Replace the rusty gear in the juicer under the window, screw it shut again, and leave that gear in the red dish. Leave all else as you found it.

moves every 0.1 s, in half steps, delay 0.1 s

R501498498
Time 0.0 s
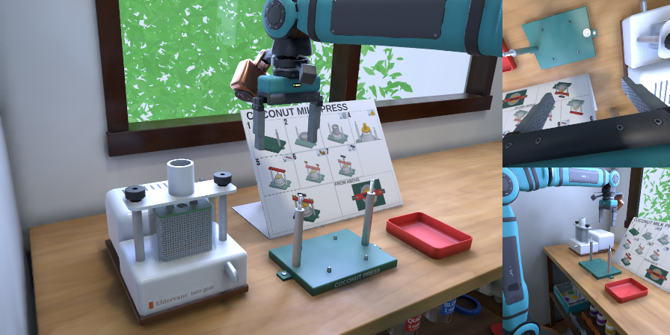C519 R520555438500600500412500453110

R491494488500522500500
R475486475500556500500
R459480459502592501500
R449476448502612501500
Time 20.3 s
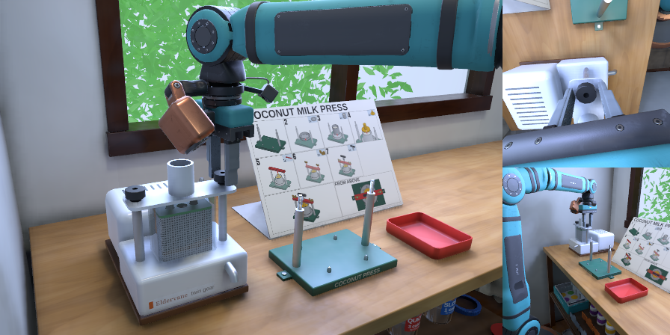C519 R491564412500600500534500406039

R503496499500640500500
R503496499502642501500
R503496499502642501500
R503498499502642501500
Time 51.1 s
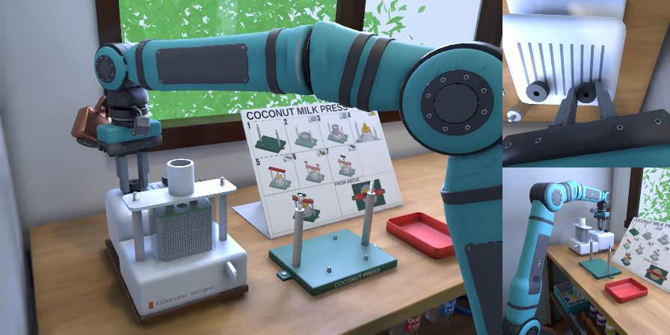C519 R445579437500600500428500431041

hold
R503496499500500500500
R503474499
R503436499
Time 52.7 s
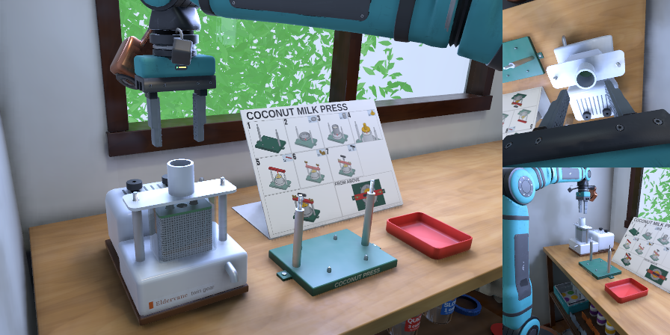C519 R474549403500600501412500452057

R505592496
R505564498
R505534498
R503514499
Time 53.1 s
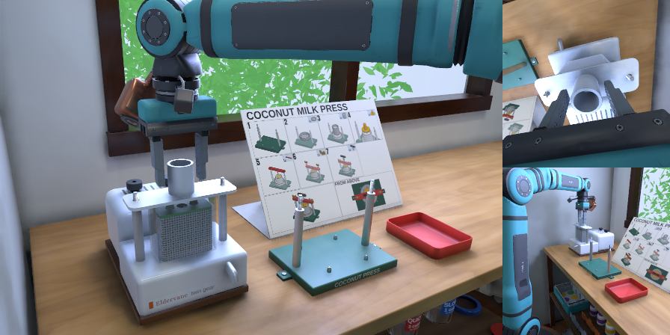C519 R475562403500600500412500452057

R503502499500500500460
R503498499500500500460
R503496499500500500460
R503496499500500500490
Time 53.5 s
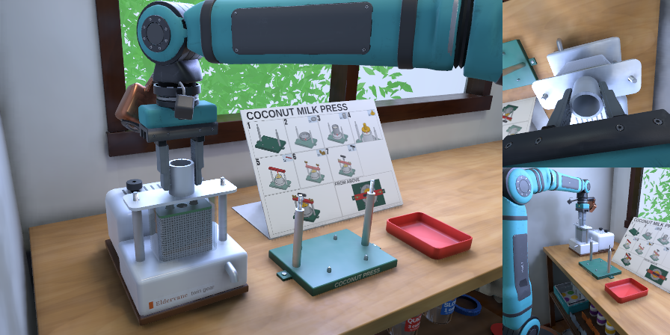C519 R475563403501600500412500452041

R503496499500500500490
R503496499500500500490
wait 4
R503470499
R503440499
R503396499
R503366499
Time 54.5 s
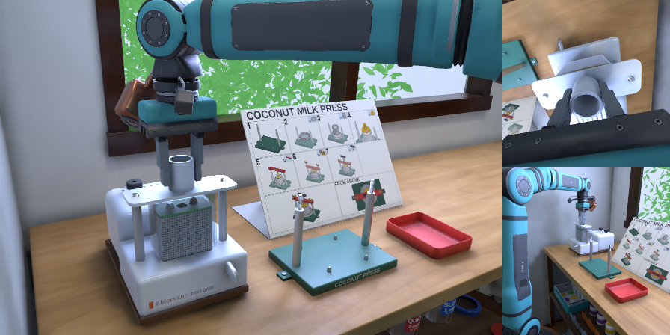C519 R475558403501600500412500452041

R503356499
R506366494
R517420473
R530476446
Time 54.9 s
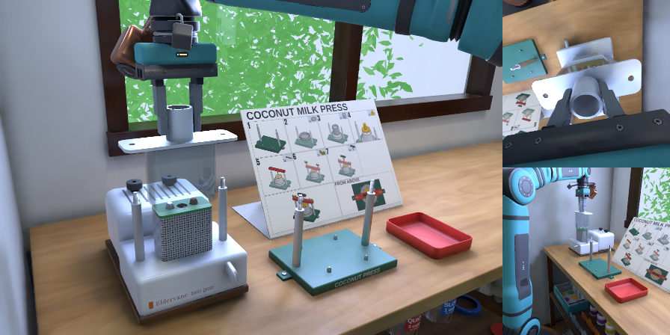C519 R475534402500600500412500452041

R547532416
R559562395
R565580385
R565588385
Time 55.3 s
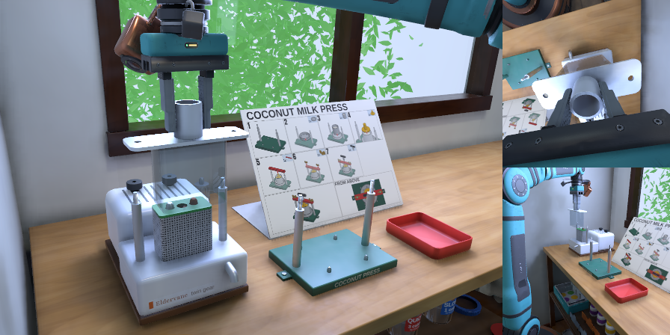C519 R483542387501600500412501452041

R555600407499500502500
R540612433
R522630464
R512642484
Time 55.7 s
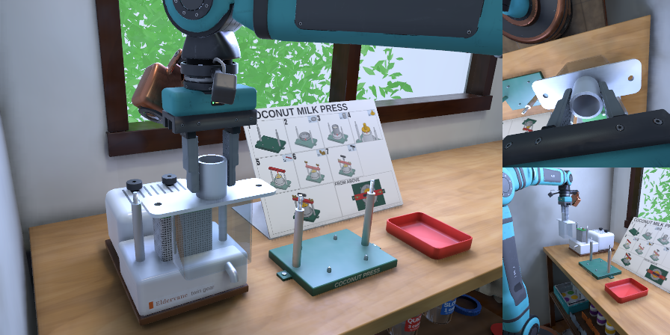C519 R491561374500600500412500452041

R503636495
R504614497
R503578499
R503546499
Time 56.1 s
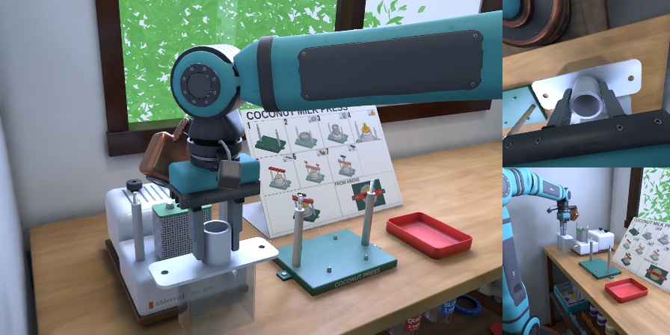C519 R491580373500600500412500452041

R503520499
hold
hold
hold
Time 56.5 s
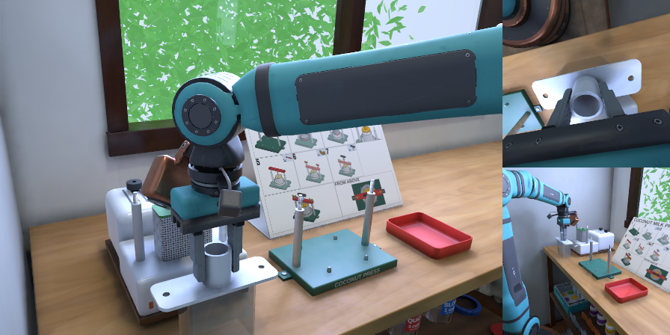C519 R491584373500600500412500452041

R503500499500500500514
hold
hold
hold
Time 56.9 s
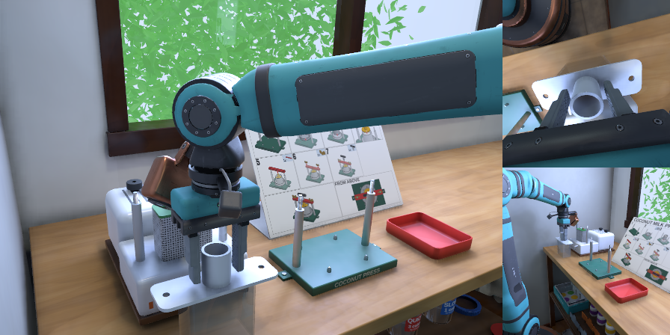C519 R491585373500600500412500452055

R501476498
R501442498
R502402501
R502376501500504500500
R494384515500522500500
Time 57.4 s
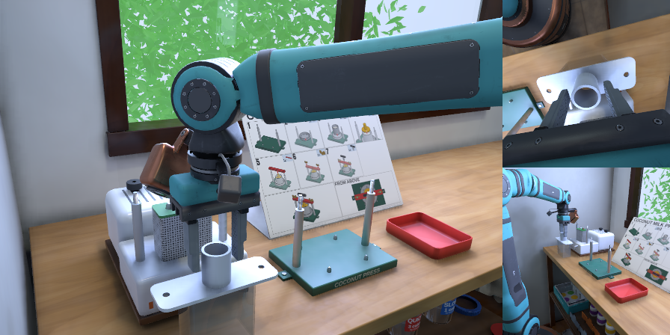C519 R491575373500600500412500452055

R483416534500556500500
R469456559500588500500
R461480574500612500500
R458490582500624500500
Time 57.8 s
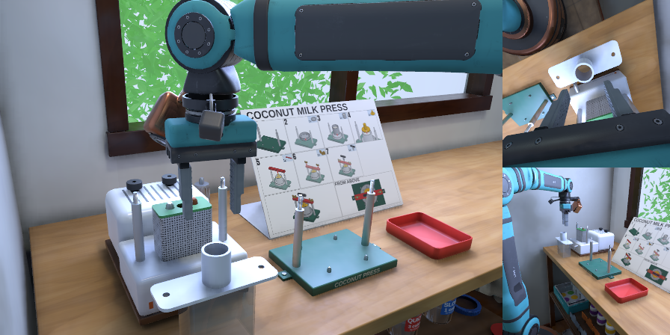C519 R488562379500600500402500483055

R458492584500628500500
R458492584502630501508
R458494584503630499500
R462508572503614499500
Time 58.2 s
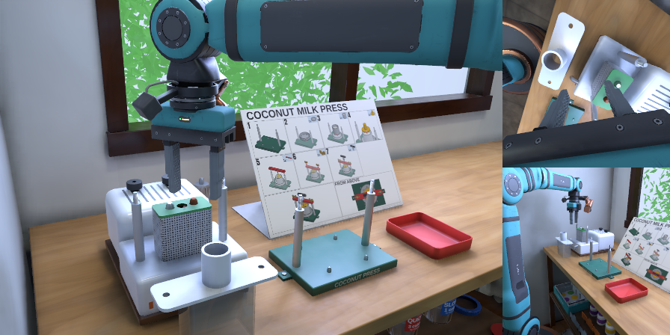C519 R480561393500600499415500553063

R470534557500588500500
R483564534500554500500
R495582518
R500578504
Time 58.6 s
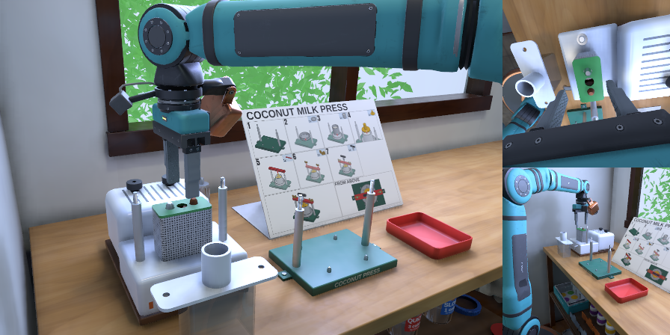C519 R475569403500600500451500587063

R502558501
R503532499
hold
R503502499500500500460
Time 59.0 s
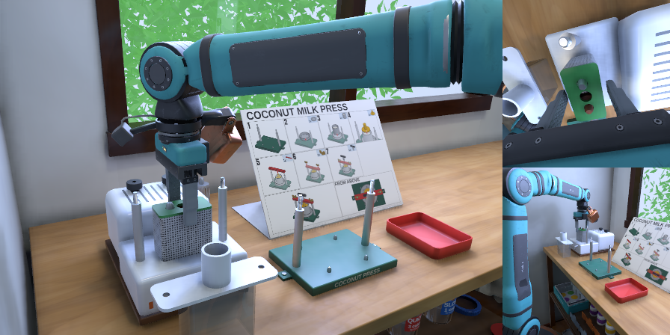C519 R475577403500600500452500588063

R503498499500500500460
R503498499500500500460
R503498499500500500490
R503498499500500500490
R503498499500500500490
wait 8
R503474499
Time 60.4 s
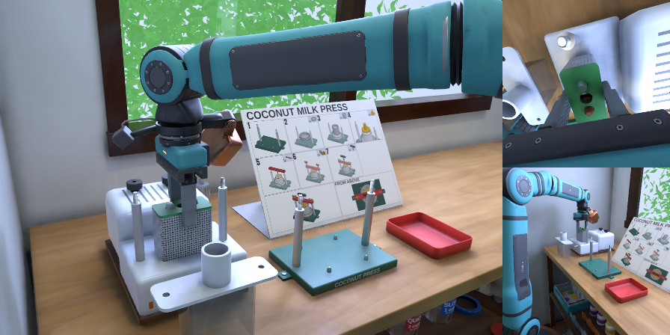C519 R475577403500600500452500588048

R503446499
R503404499
R504376497
R503360499
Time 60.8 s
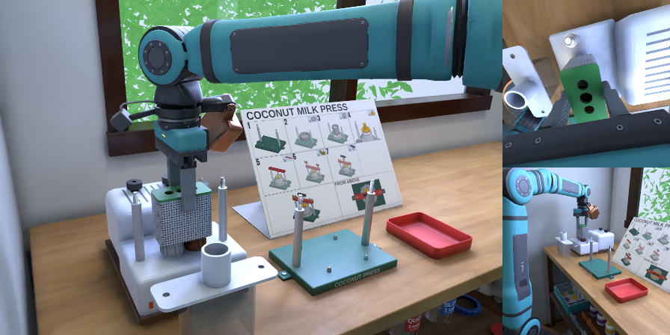C519 R475562403500600500452500588048

R501364503
R489402524
R475450548
R458500584
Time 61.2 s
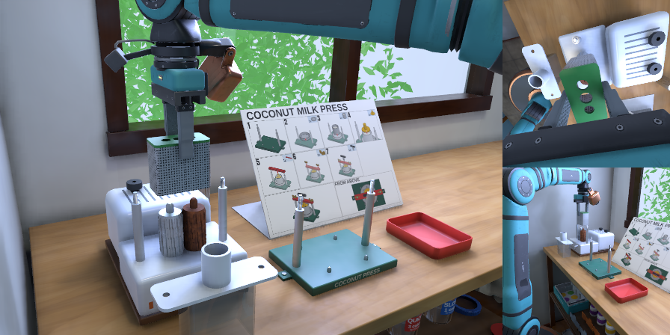C519 R472548407500600500452500588048

R445532607
R441546618
R445552611
R460560579
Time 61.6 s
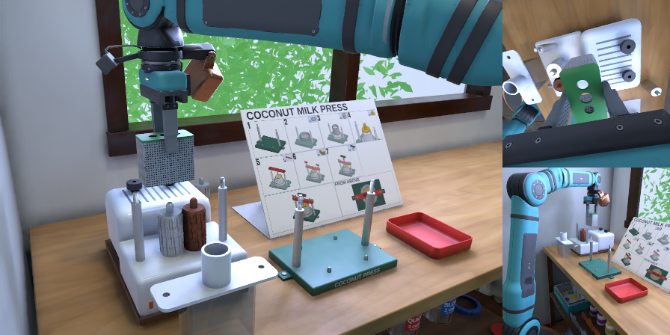C519 R463554424501600499452501587048

R480566544
R494556515
R501540503
R502520501
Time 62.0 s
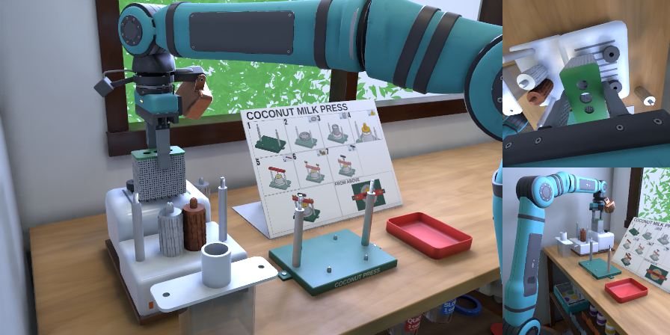C519 R460565430500600500452500588048

R503508499
hold
hold
R503500499500500500513
hold
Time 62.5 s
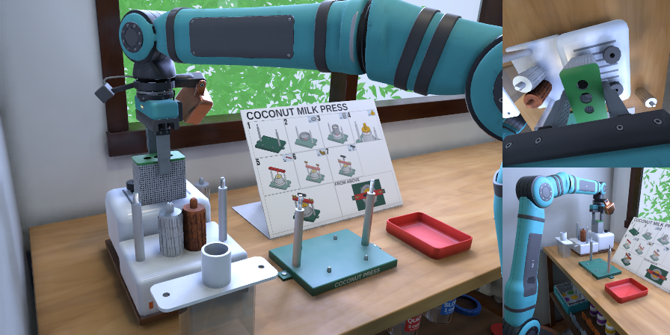C519 R460565430500600500452500588049

R503500499
hold
R503476499
R503438499
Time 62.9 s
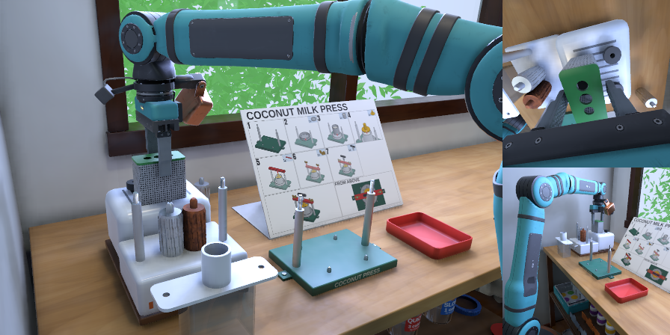C519 R460564430501600500452500588061

R506410494
R512404486
R529438466
R550488439
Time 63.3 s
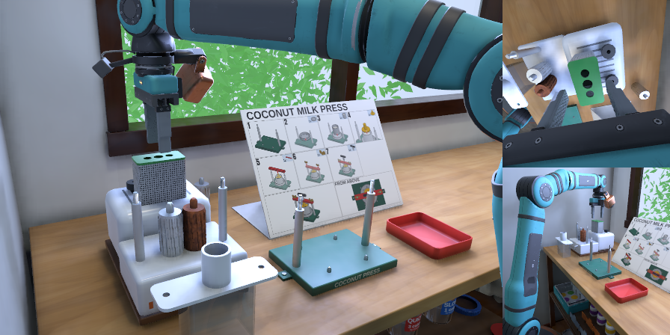C519 R461552428501600500452500588061

R570534411
R585558394
R583576397499500502494
R569590415
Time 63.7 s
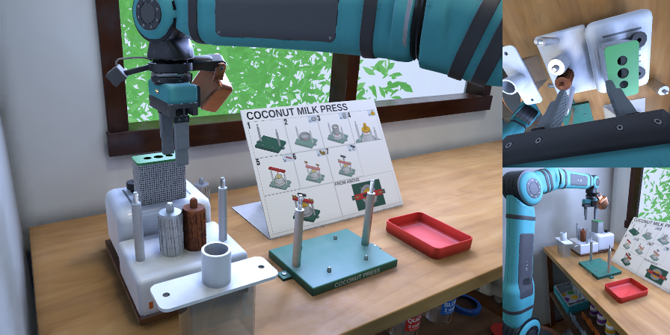C519 R473559412500600500452500588055

R546600443
R524604470500500500500
R511588488
R505562496
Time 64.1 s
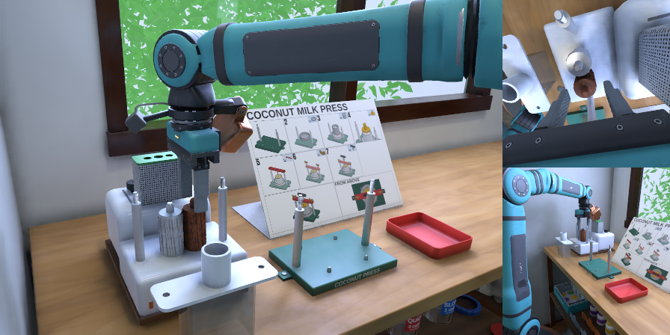C519 R479576405500600500452500588055

R504532497
R503512499
R503502499500500500460
R503498499500500500460
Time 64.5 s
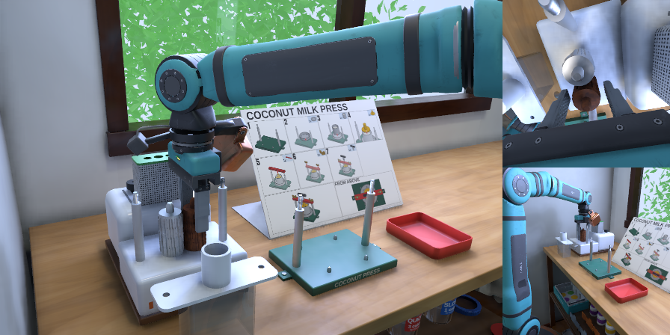C519 R479581405500600500452500588047

R503498499500500500460
R503496499500500500490
R503496499500500500490
R503496499500500500490
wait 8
R503466499
R503434499
R503386499
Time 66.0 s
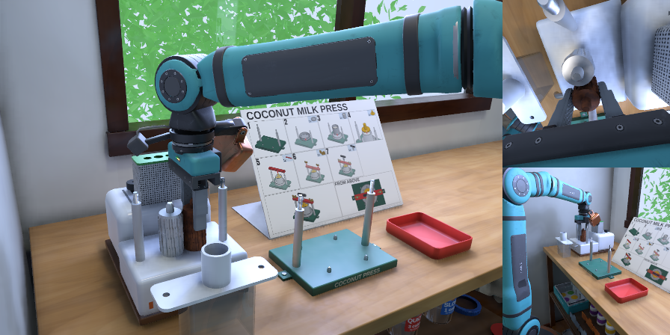C519 R479579405500600500452500588039

R503350499
R510332503500502500500
R526334507500504500500
R565368523500508500500
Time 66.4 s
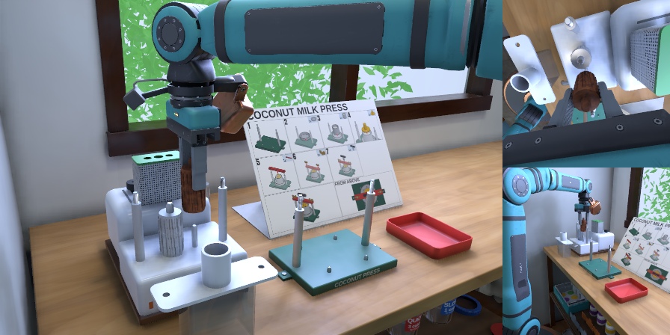C519 R480556405500600500452500588039

R605410538500512500500
R639462550500516500500
R652502556500518500500
R658526557500518500500
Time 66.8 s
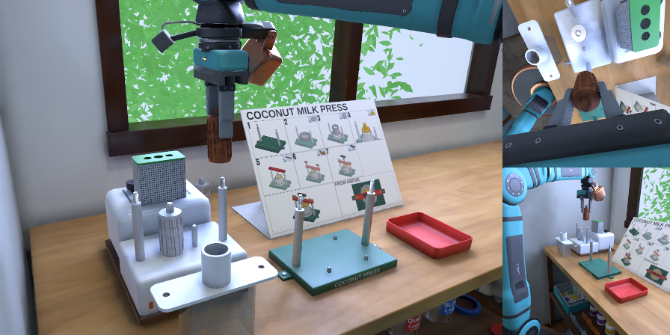C519 R496542412500600499458500591039

R658536559502520501500
R660536558503520499500
R660536558501520498500
R660536558501518498500
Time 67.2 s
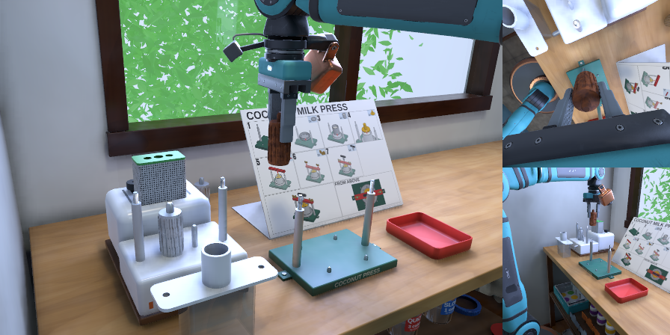C519 R522548422499600500469500595039

R658536559501518498500
R658536559501518498500
R658536557501520498500
R660538558501520498500
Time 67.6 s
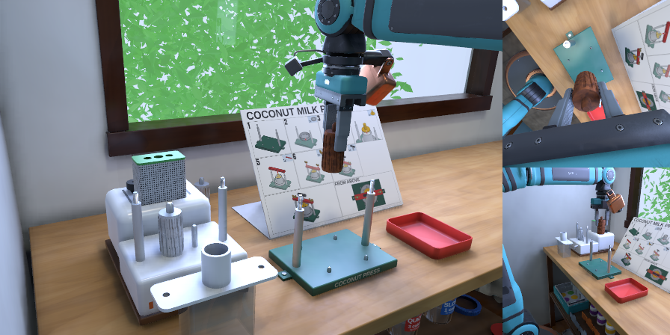C519 R547555432499600499479500598039

R660538558501520498500
R660536558501518498500
R658538559501518498500
R654546557501518498500
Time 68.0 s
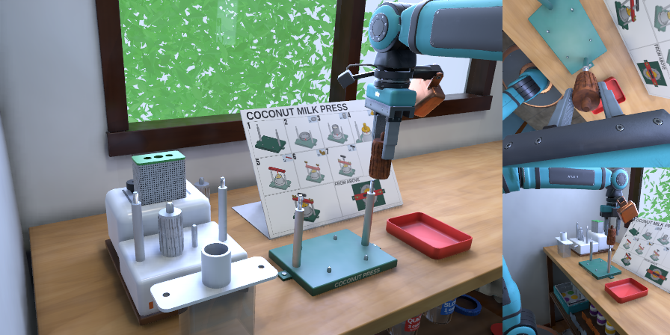C519 R577562443499600499491501600039

R649560554501518498500
R626588545501516498500
R600614535501512498500
R560626520
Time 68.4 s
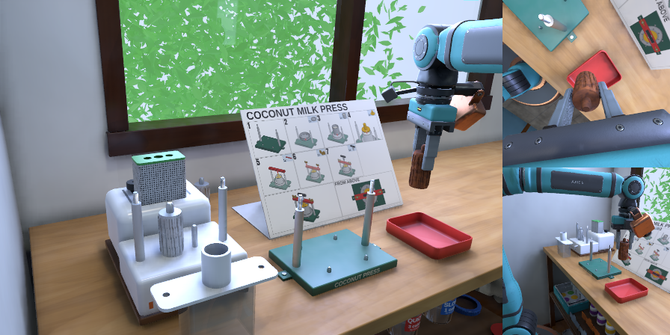C519 R596572450499600500500500600039

R532616509
R511578501
R501540498501500498500
R499510497
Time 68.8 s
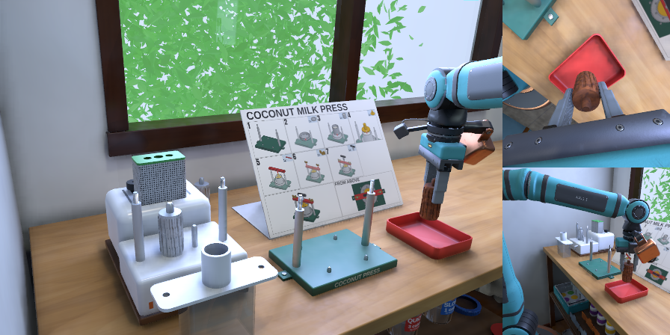C519 R602591453500600500502500600039

hold
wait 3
R498496499
R497498498
hold
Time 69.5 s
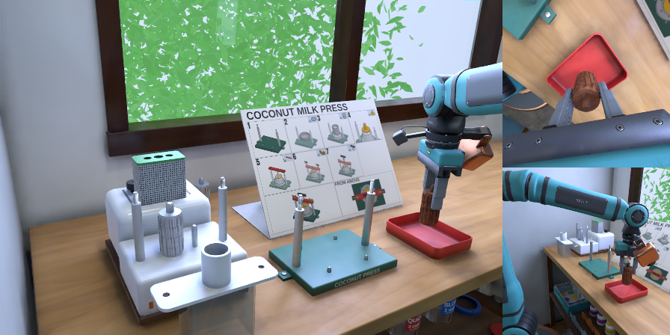C519 R602591453500600500502500600039

hold
hold
R501510498
R501526498
R499540497
